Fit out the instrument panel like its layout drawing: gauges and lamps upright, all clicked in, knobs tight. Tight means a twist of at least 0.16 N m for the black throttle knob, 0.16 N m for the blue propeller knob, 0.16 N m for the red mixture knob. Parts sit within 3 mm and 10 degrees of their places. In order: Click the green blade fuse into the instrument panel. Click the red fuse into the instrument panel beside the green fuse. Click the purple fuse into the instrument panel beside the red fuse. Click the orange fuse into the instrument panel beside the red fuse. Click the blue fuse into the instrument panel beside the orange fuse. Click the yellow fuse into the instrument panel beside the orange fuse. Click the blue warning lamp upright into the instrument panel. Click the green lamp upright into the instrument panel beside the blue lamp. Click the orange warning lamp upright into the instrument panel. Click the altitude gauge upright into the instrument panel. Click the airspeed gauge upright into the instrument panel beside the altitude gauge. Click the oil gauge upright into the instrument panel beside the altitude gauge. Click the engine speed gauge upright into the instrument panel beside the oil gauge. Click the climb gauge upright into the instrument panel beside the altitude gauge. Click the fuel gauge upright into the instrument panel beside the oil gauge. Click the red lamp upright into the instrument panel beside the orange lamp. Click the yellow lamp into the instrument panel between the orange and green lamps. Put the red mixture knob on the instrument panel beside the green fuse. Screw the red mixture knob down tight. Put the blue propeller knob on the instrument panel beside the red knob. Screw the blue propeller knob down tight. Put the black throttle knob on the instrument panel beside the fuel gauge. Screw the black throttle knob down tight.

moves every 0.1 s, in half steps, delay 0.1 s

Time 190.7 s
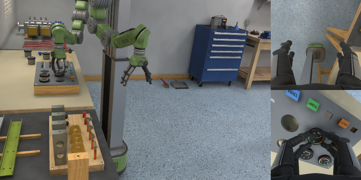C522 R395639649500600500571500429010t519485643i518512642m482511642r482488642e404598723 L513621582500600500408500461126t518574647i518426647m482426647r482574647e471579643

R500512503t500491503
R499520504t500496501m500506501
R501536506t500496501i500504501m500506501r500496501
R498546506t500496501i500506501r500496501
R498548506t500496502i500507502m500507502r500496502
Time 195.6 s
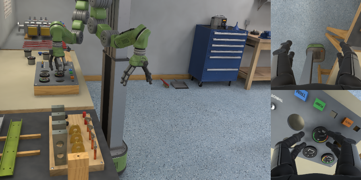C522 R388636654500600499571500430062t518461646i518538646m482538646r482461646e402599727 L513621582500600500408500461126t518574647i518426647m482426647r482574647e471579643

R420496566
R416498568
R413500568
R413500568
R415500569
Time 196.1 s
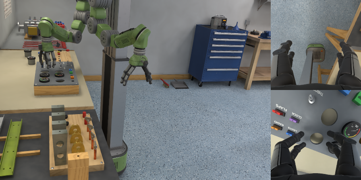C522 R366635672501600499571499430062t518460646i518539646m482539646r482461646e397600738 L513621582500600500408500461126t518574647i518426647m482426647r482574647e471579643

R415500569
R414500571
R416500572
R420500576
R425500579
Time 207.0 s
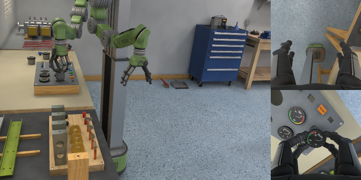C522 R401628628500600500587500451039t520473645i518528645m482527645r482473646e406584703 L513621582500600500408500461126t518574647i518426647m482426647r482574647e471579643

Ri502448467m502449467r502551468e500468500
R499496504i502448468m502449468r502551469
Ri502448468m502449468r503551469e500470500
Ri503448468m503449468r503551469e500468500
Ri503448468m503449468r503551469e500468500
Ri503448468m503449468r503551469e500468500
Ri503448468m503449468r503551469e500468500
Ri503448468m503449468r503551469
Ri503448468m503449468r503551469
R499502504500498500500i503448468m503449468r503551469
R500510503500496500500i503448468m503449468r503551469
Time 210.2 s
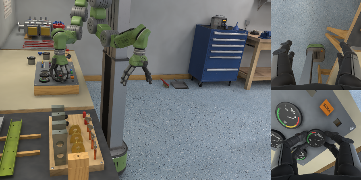C522 R401642628500600500588500453048t519468646i518532646m482531646r482469646e406587705 L513621582500600500408500461126t518574647i518426647m482426647r482574647e471579643

R499478504t500499500i500501500
R499482504i500501500m500502500r500498500
Rt499504501i500495500m500496500r500503501
R500498503t499509501i500491500r500506501
R500502503t499504501i500496501r500504501
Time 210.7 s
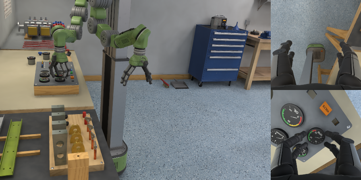C522 R401639628500600500588500453042t519471646i518529646m482530646r482470646e406586705 L513621582500600500408500461126t518574647i518426647m482426647r482574647e471579643

Rt500504500i500496500m500496500r500505500
Rt500503500i500497500m500496500r500504500
Rm500496500r500504500
R500500503t500508498i500489497m500490498r500511497
R500502503t500501500i500499500m500499500r500501500
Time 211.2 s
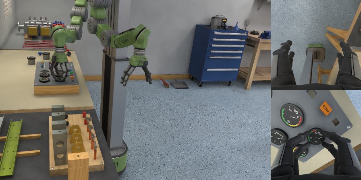C522 R401639628500600500588500453025t519479646i518520645m482521645r482480645e406586705 L513621582500600500408500461126t518574647i518426647m482426647r482574647e471579643

R500508503t500498501m500501501
R500516503
R500528503
R499542504i500503501r500497501
R499548504t499497501i500504502m500504501r500497501
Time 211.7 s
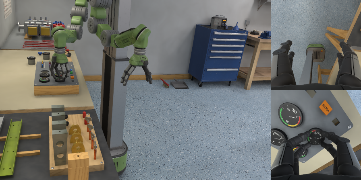C522 R401640628499600499588500453028t519477646i518521645m482521646r482477646e406586704 L514620583500600500408500461126t518574647i518426647m482426647r482574647e471579643

Ri500505502
R498538506m500505502
R497520508t500501500i500499501m500498500r500504500
R497508508t500500501i500500501m500500501r500502500
R498500506t500497501i500504501m500504501r500498501
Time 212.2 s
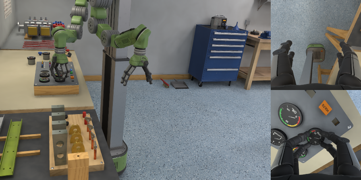C522 R401640628499600500588501453028t519477646i518520645m482521645r482477646e406586704 L513621582500600500408500461126t518574647i518426647m482426647r482574647e471579643

R498496506t500493501i500509501m500509501r500493501
Rt500492501i500511501m500511501r500491501
Rm500509501r500491501
Rm500504500r500496500
R500504503r500499500
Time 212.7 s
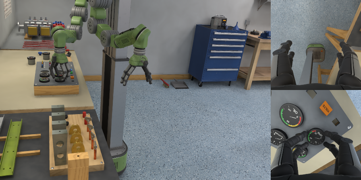C522 R401640628500600500588500453046t519469647i518531647m482531647r482468647e406586705 L513621582500600500408500461126t518574647i518426647m482426647r482574647e471579643

R500514503
R500516503t500506500i500495500m500495500r500505500
R500510503
R500504503t500501500i500499500m500501500r500501500
Rt500516495i500478494m500479494r500522494
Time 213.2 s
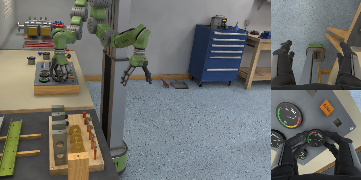C522 R401642628500600500588500453043t519471647i518530647m482531647r482470647e406587705 L513621582500600500408500461126t518574647i518426647m482426647r482574647e471579643

Rt500531487i500458481m500458481r500542481
Rt499541478i500446466m500446466r500554466
R500502503m500447468
Ri500448467r500552467
R500498503t499538480r500552468
R500492503
R500490503
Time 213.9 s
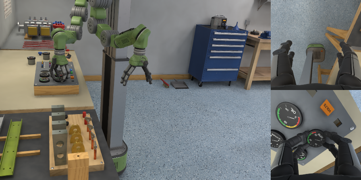C522 R401642628500600500588500453037t520475646i518527646m482528646r482473646e406587705 L513621582500600500408500461126t518574647i518426647m482426647r482574647e471579643

hold
hold
hold
R500494503t499520492i500469488m500470488r500530488
R500498503t500499500i500499500m500499500r500501500
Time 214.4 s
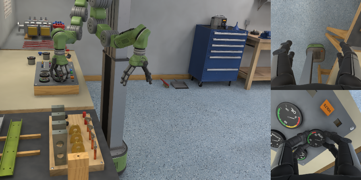C522 R401642628500600500588500453038t520474646i518528646m482528646r482472646e406587705 L513621582500600500408500461126t518574647i518426647m482426647r482574647e471579643

Ri500501500m500501500r500499500
Rt500499500i500501500m500501500r500499500
Rt500499500i500501500m500501500r500499500
Rt500498500i500501500m500501500r500499500
Rt499494500i500505500m500505500r500495500
Rt498493500i500505500m500506500r500494500
Rt498496500m500504500r500496500
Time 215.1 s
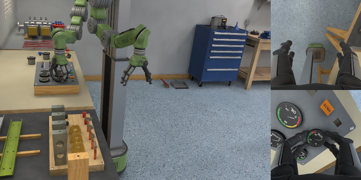C522 R401642628500600500588500453052t519466646i518534646m482534646r482466646e406587705 L513621582500600500408500461126t518574647i518426647m482426647r482574647e471579643

R500496503i500501500m500501500
R500490503
R500480503
R500472503t500496500i500503500m500503500r500497500
R500468503i500504500m500504500r500496500
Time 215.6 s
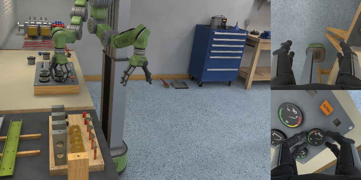C522 R401639628500600500588500453054t518465646i518535646m482536646r482465646e406586705 L513621582500600500408500461126t518574647i518426647m482426647r482574647e471579643

R500468503
R500480503
hold
hold
B499500499
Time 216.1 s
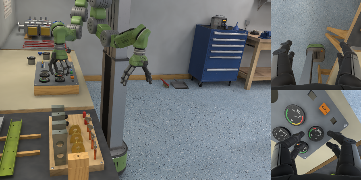C522 R401634628500600500588500453062t518461646i518539646m482539646r482461646e406585704 L513621582500600500408500461126t518574647i518426647m482426647r482574647e471579643

B492499495
B478499488
B464498480
B453498474
B448497471
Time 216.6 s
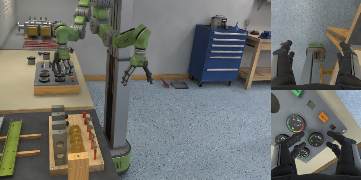C522 R409635639500600500585500447062t518461646i518539646m482539646r482461646e418586713 L518621585500600500406500467126t518574647i518426647m482426647r482574647e479579649

B448497471
B455498475
B467499482
B483499490
hold
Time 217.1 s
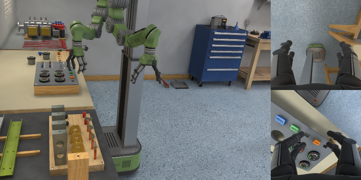C522 R421634650499600500581501442062t518461646i518539646m482539646r482461646e435585725 L527621589499600500404499474126t518574647i518426647m482426647r482574647e492579655

hold
hold
hold
hold
hold
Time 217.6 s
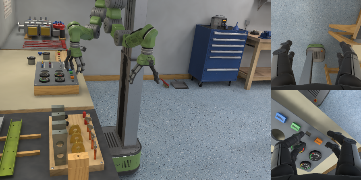C522 R419634650500600500581500442062t518461646i518539646m482539646r482461646e435585725 L524621589500600500404500474126t518574647i518426647m482426647r482574647e491579655

hold
hold
R496500502
hold
R493494513
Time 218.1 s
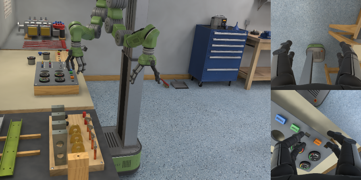C522 R419634650500600500581500442062t518461646i518539646m482539646r482461646e435585725 L524621589500600500404500474126t518574647i518426647m482426647r482574647e491579656

R484486528500498500500
R472484546500494500500
R459488564500492500500
R448492576500490500500
R442496584500490500500
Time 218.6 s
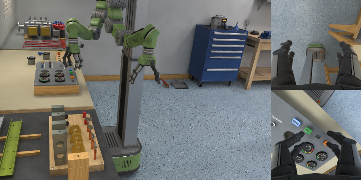C522 R410631663500600499584499446062t518461646i518539646m482539646r482461646e432591735 L525621589500600500404500474126t518574647i518426647m482426647r482574647e491579656

R438498589503490500500
R437500590503490500500
R438500589502488501500
R440500590502488501500
R440500590502490501500
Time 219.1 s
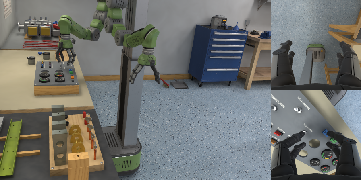C522 R393631687500600499589499455062t518461646i518539646m482539646r482461646e429595751 L525621589500600500404500474126t518574647i518426647m482426647r482574647e491579655

R438500589503490500500
R438500589503490500500
R437502590502490501500
R438500589502488501500
R438500589502488501500
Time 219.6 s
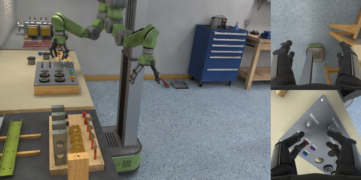C522 R375631713501600499594499465062t518461646i518539646m482539646r482461646e427595763 L525621589500600500404500474126t518574647i518426647m482426647r482574647e491579655

R440500590502490501500
R440500590502490501500
R441500591502490501500
R445500593502490501500
R446500594502488501500
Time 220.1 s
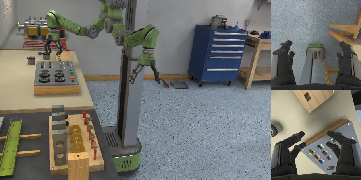C522 R359631737501600499597499475062t518461646i518539646m482539646r482461646e424594770 L525621589500600500404500474126t518574647i518426647m482426647r482574647e491579655

R448500596502488501500
R448498596502490501500
R449500594502490501500
R449500594502490501500
R449500594502490501500
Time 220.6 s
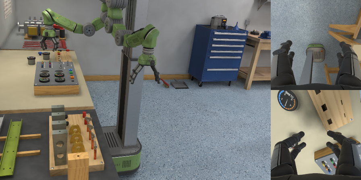C522 R346632760501600499599499484062t518461646i518539646m482539646r482461646e418591776 L525621589500600500404500474126t518574647i518426647m482426647r482574647e491579655

R448504596502490501500
R449510594502490501500
R454520583500490503500
R463530567500492503500
R476534547502494501500
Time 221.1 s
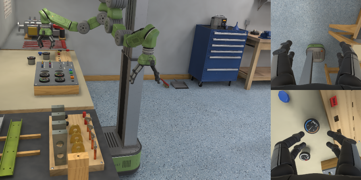C522 R333637785501600499600499493062t518461646i518539646m482539646r482461646e408590783 L524621589500600500404500474126t518574647i518426647m482426647r482574647e491579655

R489530522
R498520506
R502510501500500503500
hold
hold
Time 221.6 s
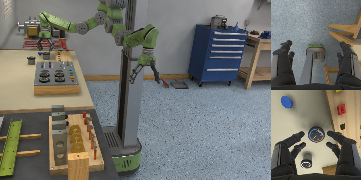C522 R332641786500600500600500495062t518461646i518539646m482539646r482461646e407591784 L525621589500600500404500474126t518574647i518426647m482426647r482574647e491579655

hold
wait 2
R502500501
R503500500
hold
hold
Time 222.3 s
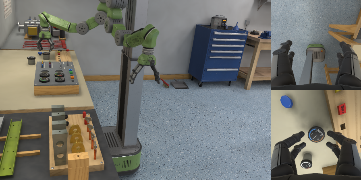C522 R332641786500600500600500495062t518461646i518539646m482539646r482461646e408591783 L524621589500600500404500474126t518574647i518426647m482426647r482574647e491579655

hold
R503512502
R504524501
R504526501
R502524501
R502518501
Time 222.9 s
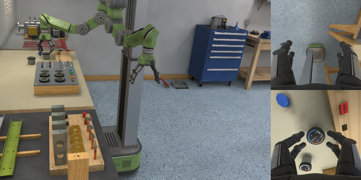C522 R332646785500600500600500494062t518461646i518539646m482539646r482461646e408593783 L524621589500600500404500474126t518574647i518426647m482426647r482574647e491579655

R503510502
hold
hold
Rt500502500i500497500m500497500r500503500
R502500501t500505500i500495500m500495500r500505500
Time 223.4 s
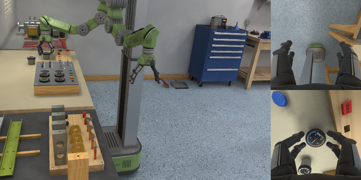C522 R332648786500600500600500495061t518462646i518539646m482539646r482462646e409593783 L524621589500600500404500474126t518574647i518426647m482426647r482574647e491579655

hold
Rt500504500i500495500m500495500r500505500
Rt500504500i500495500m500495500r500505500
Rt500504500i500495500r500505500
Rt500500501i500495500m500496500r500505500
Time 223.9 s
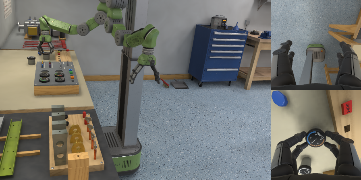C522 R332648785500600500600500494048t518468646i518532647m482531646r482470647e409593783 L524621589500600500404500474126t518574647i518426647m482426647r482574647e491579655

Rt500498500i500501500m500496500r500505500
Rt500499500i500501500m500496500r500500501
Rm500496500r500499500
Rt500508499i500488498m500490498r500512497
Rt500524493i500465488m500468488r500535486
R500500503t500537484i500449473m500452472r500551471
Rt500540481i500446467m500448467r500553466
